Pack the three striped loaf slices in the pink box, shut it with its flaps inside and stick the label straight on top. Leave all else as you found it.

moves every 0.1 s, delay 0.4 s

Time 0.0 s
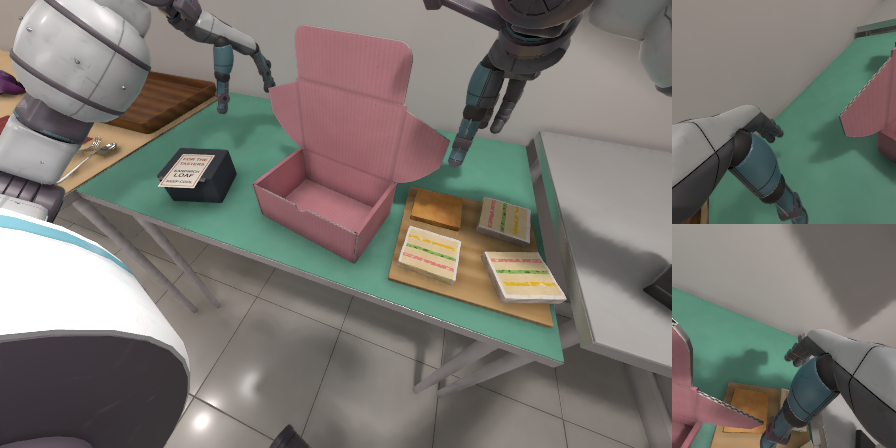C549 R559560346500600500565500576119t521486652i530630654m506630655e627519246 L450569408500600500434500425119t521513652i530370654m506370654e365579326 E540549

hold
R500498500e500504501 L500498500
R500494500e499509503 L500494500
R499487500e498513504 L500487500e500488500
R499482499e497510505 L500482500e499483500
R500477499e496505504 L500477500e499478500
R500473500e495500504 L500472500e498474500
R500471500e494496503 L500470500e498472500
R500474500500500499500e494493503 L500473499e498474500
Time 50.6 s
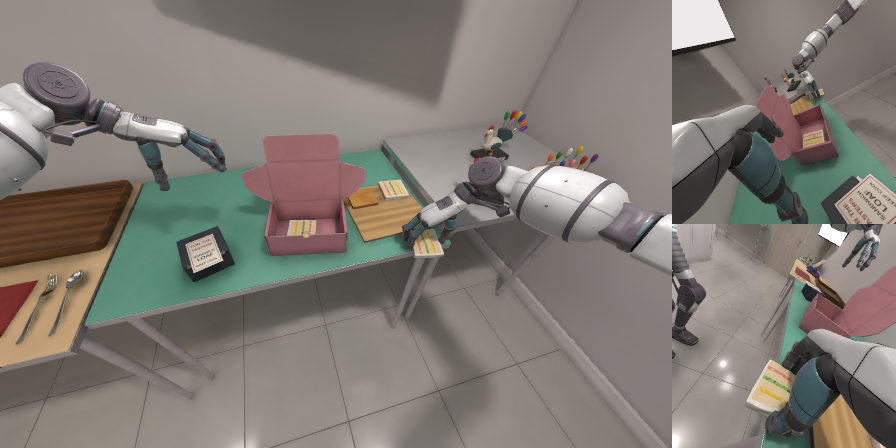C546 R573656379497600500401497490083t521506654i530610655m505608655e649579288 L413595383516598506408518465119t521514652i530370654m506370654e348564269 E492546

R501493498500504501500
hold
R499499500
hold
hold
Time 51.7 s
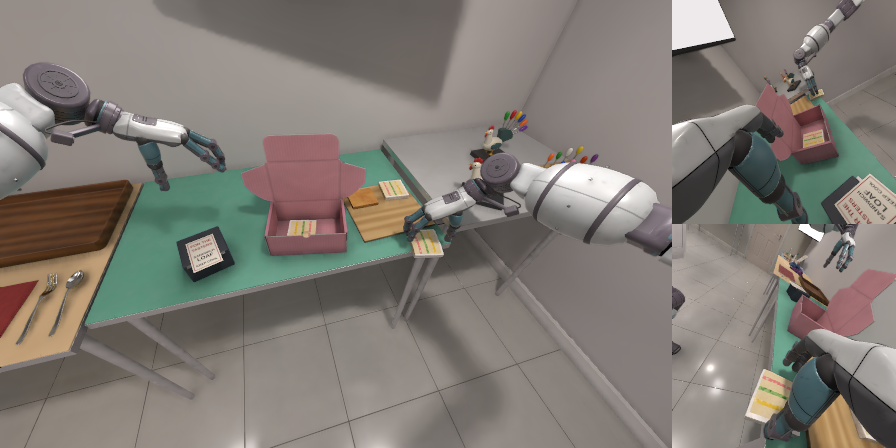C546 R573649377493600501400493503097t521499654i530616655m505617655e654576283 L413595383516598506408518465119t521514652i530370654m506370654e348564269 E492546

R502497488501532501500t500502500i500496500m500495500
R501498489501531501500t500502500i500496500e516478476
R500498490501528501500t500500499i500499500m500500499
R500499491502526501500t500498500i500499500m500500499
R501500491503525502500t500501500e508498481
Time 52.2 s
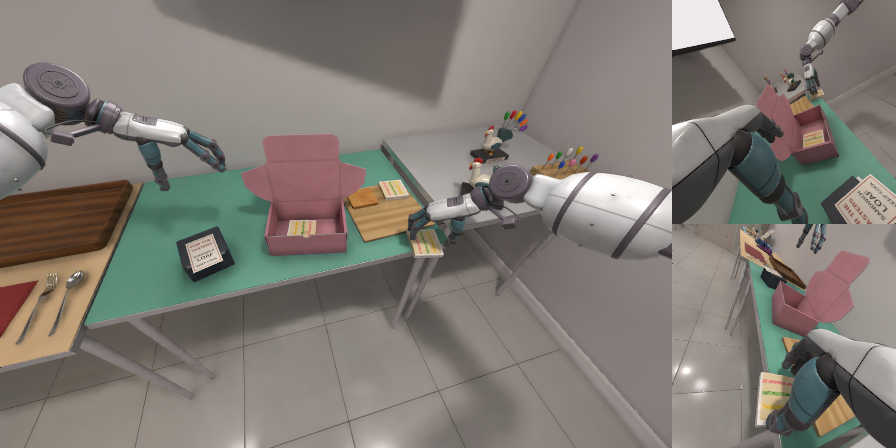C546 R574648374493600503407492536078t521510654i530608655m505608655e661571273 L413595383516598506408518465119t521514652i530370654m506370654e348564269 E492546

R501500491504524502500t500502500i500499500m500498500e507505480
R501502491506522503500t500501500m500499501e506506481
R501503493510518504500t500501500i500498500m500499500
R501505494512516504500i501500500m500501500
R501507494513514504500i500501500
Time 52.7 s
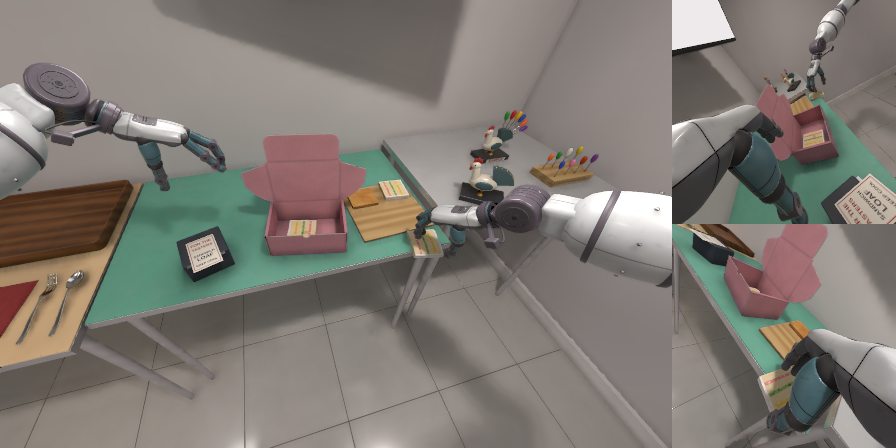C546 R574647370494599508435490575075t521510654i530605655m506605654e667564263 L413596383517598506408518465119t521514652i530370654m506370654e348564269 E492546

R501508495514511505500i500501500
R501509495515508505500
R500510495516507505500
R500511495517507505500
R500513495518507505500
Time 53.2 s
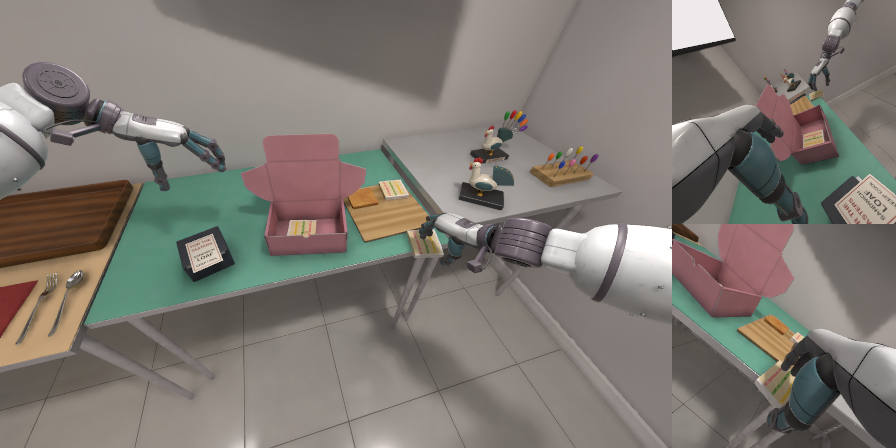C546 R575649367492596525463474589072t521512653i530604655m506604654e669566255 L413595383516598506408518465119t521514652i530370654m506370654e348564269 E492546

R501513496519507505500
R501515495522508506500
R501517494524509506500
R500516494521508506500
R500511496516506504500
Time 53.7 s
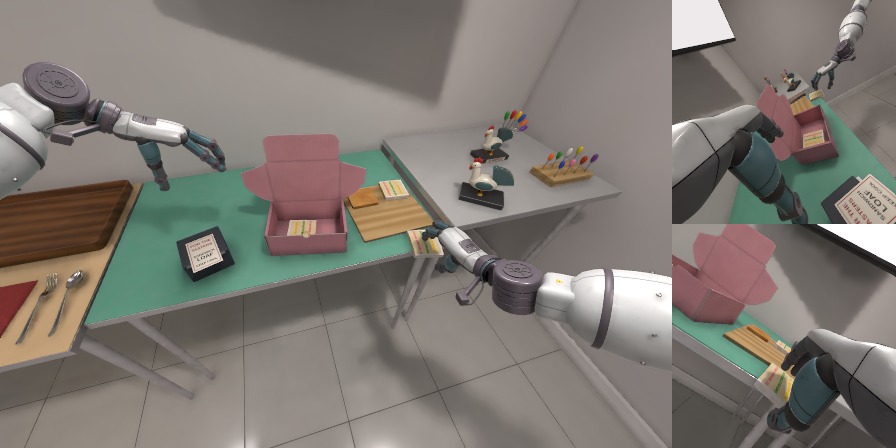C546 R575653365489585551477448582072t521512653i530604655m506605654e669574248 L413595383516598506408518465119t521514652i530370654m506370654e348564269 E492546

R501506499509504502500
hold
hold
hold
hold
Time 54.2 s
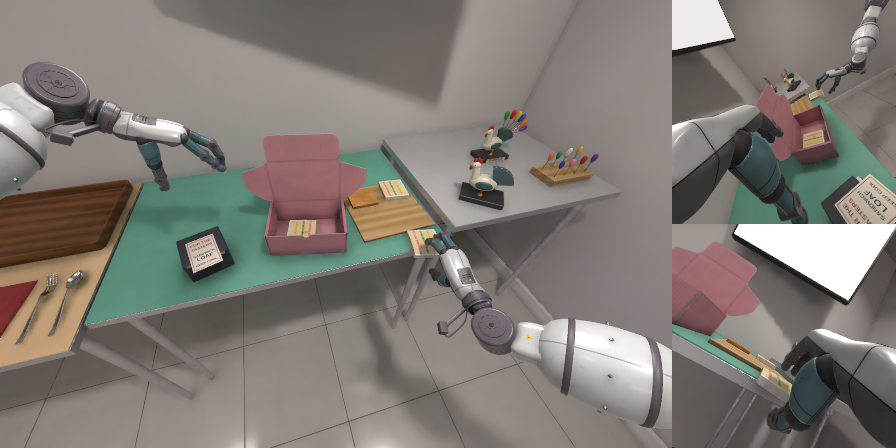C546 R575658363490562578493422562072t521512653i530604655m506605654e663595240 L413595383516598506408518465119t521514652i530370654m506370654e348564269 E492546

hold
R499500503t500502500i500498500m500497500
R499501508t500505500i500494500m500494500
R499501513t500509500i500491500m500491500
R499502517t500511500i500490500m500490500
R499501519t500510500i500489500m500489500
R499502519t500510500i500489500m500489500
